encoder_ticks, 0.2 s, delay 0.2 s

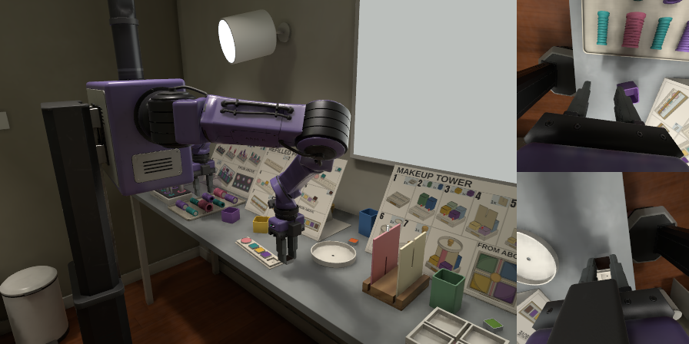R joints 89 50 51 117 51 66 -37, 372 -203 62, -1 -1 -100, -100 -5 1, 27. L joints 123 74 25 134 -89 -71 -10, 330 290 132, 0 0 -100, 100 2 0, 44. Torso joints 833. Base. Camera -150 -916 570, 50 82 -28, 85 -53 -4
3060,2619,2631,3384,2624,2803,1627,27,3443,2891,2329,3569,1038,1243,1935,44,833,0,0,2048

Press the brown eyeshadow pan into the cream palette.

2995,2465,2677,3324,2608,2815,1757,17,3443,2890,2329,3570,1038,1242,1936,44,833,0,0,2048
